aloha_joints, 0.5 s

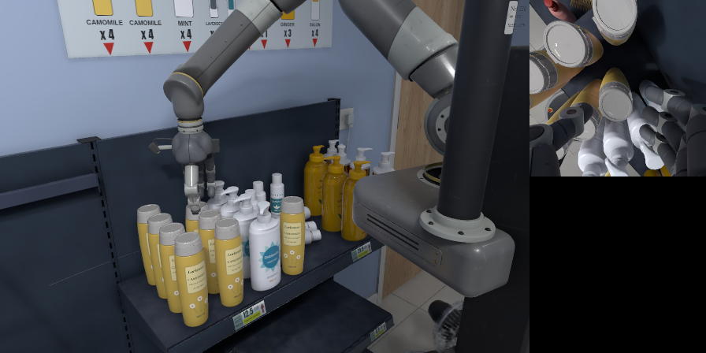R joints -22 40 24 95 -37 57 63, 514 370 237, 3 -1 -100, 93 -38 3, 68, tips 0 -46 176, 30 45 178, 0 45 178, -30 44 178. Torso joints 892. Base. Camera -368 568 601, 86 -38 -33, -41 -91 -3
[-0.385, 0.699, 0.420, 1.666, -0.653, 0.987, 1.102, 0.44, 0.000, -0.046, 0.176, 0.030, 0.045, 0.178, 0.000, 0.045, 0.178, -0.030, 0.044, 0.178, 0.892, 0.000, 0.000, 0.000]

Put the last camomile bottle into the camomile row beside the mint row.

[-0.058, 0.484, 0.616, 1.960, -0.651, 0.908, 0.380, 0.50, 0.000, -0.050, 0.176, 0.030, 0.048, 0.178, 0.000, 0.049, 0.178, -0.030, 0.049, 0.178, 0.891, 0.000, 0.000, 0.000]
